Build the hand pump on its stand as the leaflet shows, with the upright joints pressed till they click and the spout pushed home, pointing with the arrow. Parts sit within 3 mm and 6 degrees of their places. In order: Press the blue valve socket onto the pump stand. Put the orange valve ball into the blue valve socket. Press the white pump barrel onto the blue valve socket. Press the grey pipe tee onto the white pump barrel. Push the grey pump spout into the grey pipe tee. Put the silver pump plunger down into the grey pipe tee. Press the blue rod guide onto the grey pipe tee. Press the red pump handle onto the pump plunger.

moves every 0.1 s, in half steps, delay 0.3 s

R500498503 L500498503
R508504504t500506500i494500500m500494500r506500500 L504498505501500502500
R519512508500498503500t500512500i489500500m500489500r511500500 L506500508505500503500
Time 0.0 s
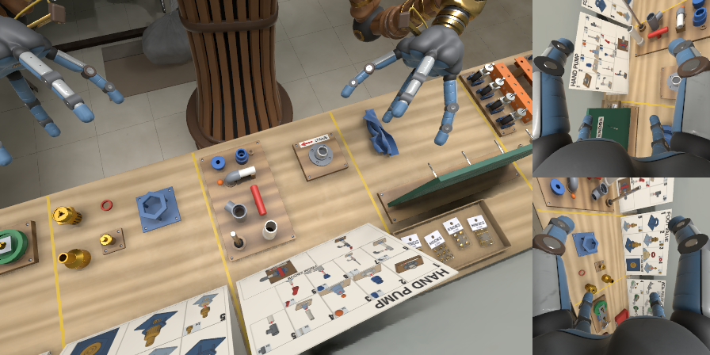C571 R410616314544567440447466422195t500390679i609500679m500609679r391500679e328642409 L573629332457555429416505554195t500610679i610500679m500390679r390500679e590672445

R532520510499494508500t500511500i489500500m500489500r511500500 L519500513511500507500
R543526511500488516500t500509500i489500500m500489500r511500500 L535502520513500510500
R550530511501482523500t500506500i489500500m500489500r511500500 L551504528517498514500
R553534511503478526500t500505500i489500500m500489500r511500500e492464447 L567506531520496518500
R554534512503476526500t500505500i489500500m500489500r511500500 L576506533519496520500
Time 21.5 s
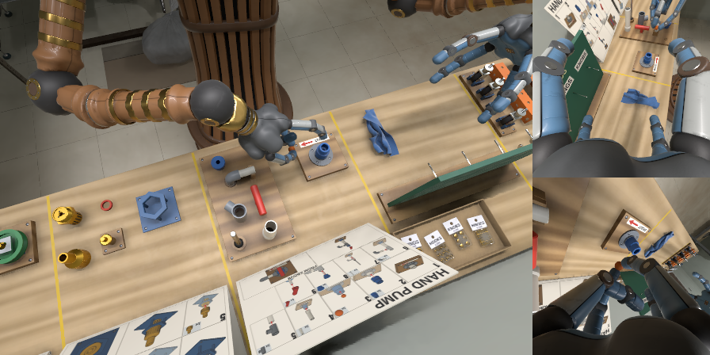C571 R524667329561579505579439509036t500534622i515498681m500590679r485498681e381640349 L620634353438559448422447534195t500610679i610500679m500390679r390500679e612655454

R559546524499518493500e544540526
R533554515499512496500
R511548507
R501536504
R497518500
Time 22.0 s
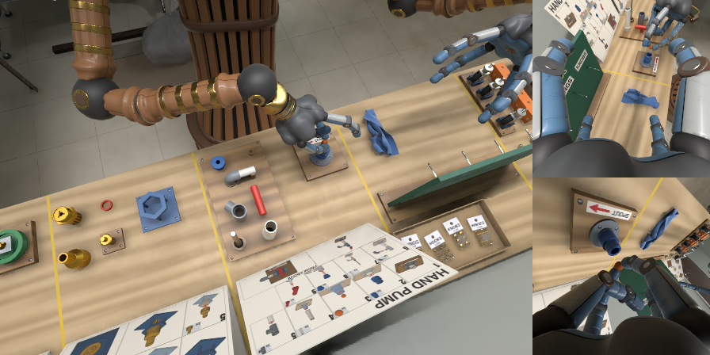C571 R546674337566575494575434493036t500534622i515498681m500590679r485498681e399649352 L621634353438559448422447534195t500610679i610500679m500390679r390500679e612655454

hold
hold
hold
Ri497501498r502502498
Ri499500499r501501499
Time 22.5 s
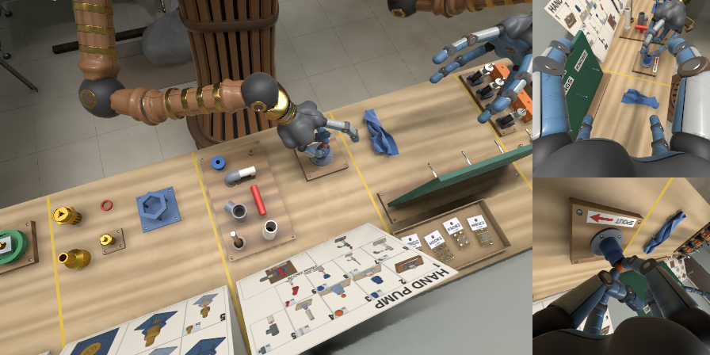C571 R547680337566575493574433492036t500534622i515499681m500590679r485498681e400654356 L620634353438559448422447534195t500610679i610500679m500390679r390500679e612655454

Rt500499500i501500500r500499500
Rt500498501i501499500m500502500r500499500
Rt500498502i502499500m500503500r499499499
Rt500497502i503499500m500504500r498500499
Rt500483521i509499499m500506500r493501498
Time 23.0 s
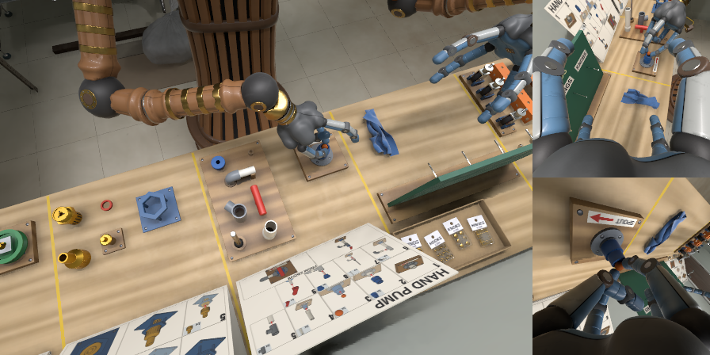C571 R547681337566575493574433492036t500534622i516500681m500590679r483498682e400654356 L620634352438559448422447534195t500610679i610500679m500390679r390500679e612655454

Rt500465539i514500498m500504500r489502498
Rt500457543i518500498m500501500r486502499
Rt500465529i511501499m500497500r490501500
Rt500472517i504500500m500496500
Rt500482509m500496500
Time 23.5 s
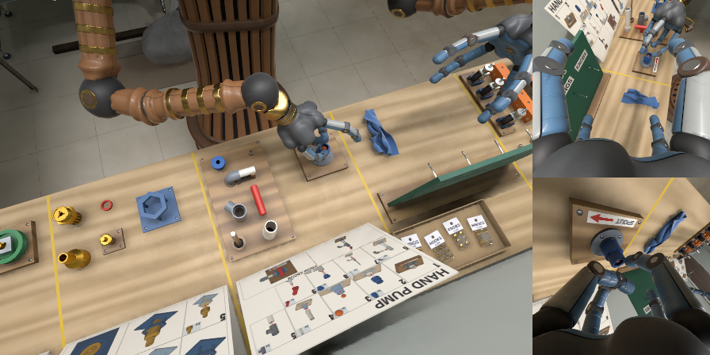C571 R547681337566575493574433492067t500509652i525499679m500596679r476499679e400654356 L620634353438559448422447534195t500610679i610500679m500390679r390500679e612655454

Rt500486507m500496500
Rt500486507i499500500m500495500r500501499
Rt500484507m500495500
R497506503t500480508m500495500
Rt500478508m500495500
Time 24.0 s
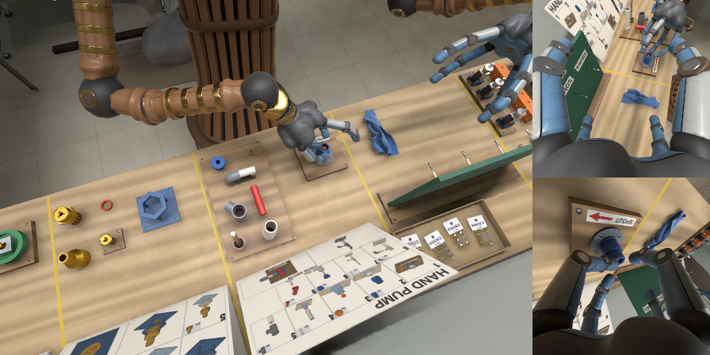C571 R547680337566574493574433492091t500480673i532500679m500590679r468499679e400653356 L620634353438559448422447534195t500610679i610500679m500390679r390500679e612655454

Rt500476509m500495500
Rt500474509m500495500
Rt500473510m500495500
Rt500471510m500495500
Rt500470510m500495500
Rt500469510m500495500
Rt500468510m500495500
Rt500467511m500495500
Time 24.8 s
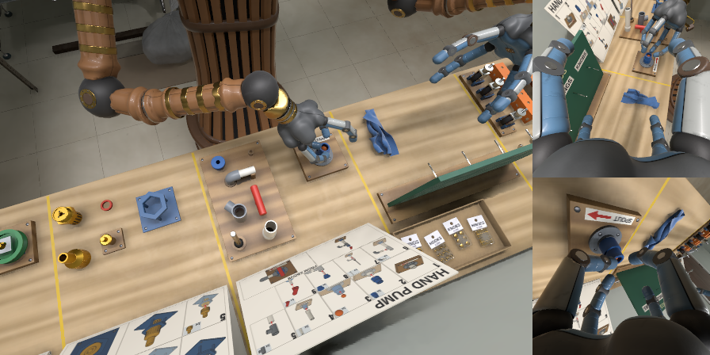C571 R547679337567574493574433492082t500477674i532500679m500579679r468500679e400653355 L620634353438559448422447534195t500610679i610500679m500390679r390500679e612655454

Rt500466511m500495500
Rt500466511m500495500
Rt500465510m500495500
Rt500464510m500495500
Rt500464511m500495500
Rt500463511m500495500
Rt500462511m500495500
Rm500495500
Rt500462510m500495500
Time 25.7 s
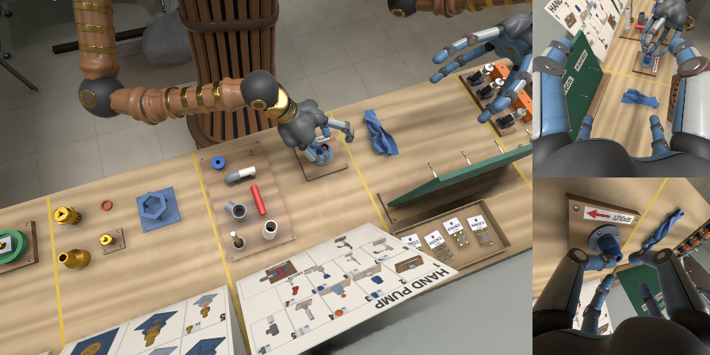C571 R547678337567574493573433492072t500474675i532500679m500566679r468500679e400653355 L620634353438559448422447534195t500610679i610500679m500390679r390500679e612655454

Rt500461510m500495500
Rm500495500
Rt500460510m500495500
Rm500495500
Rm500495500
Rt500459510m500496500
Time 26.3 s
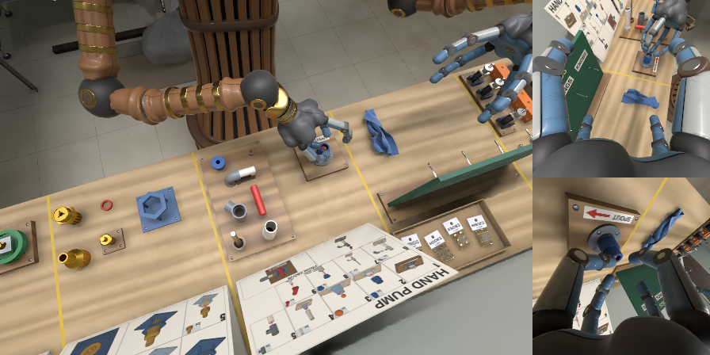C571 R547678337567574493573432492065t500474676i532500679m500558679r468500679e400653355 L620634353438559448422447534195t500610679i610500679m500390679r390500679e612655454

Rm500496500
Rt500458510m500496500
Rm500495500
Rm500495500
Rt500458510m500495500
Rm500495500
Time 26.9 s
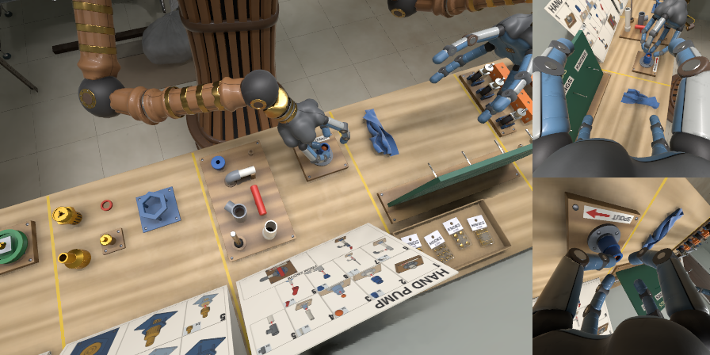C571 R547678337567574493573432492058t500473676i532500679m500550679r468500679e400653355 L620634353438559448422447534195t500610679i610500679m500390679r390500679e612655454

Rt500457510m500495500
Rm500495500
Rm500495500
Rt500457510m500495500
R494518502t500456510m500495500
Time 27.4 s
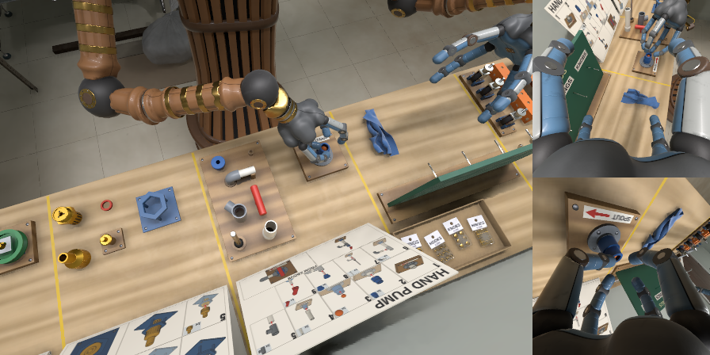C571 R547678337567574493573432492051t500473676i532500679m500543679r468500679e400653355 L620634353438559448422447534195t500610679i610500679m500390679r390500679e612655454

R494508502m500495500
R498492501t500482504m500495500
R498466501t500526495m500496500
R498460504t500534494
R498474504t500525494
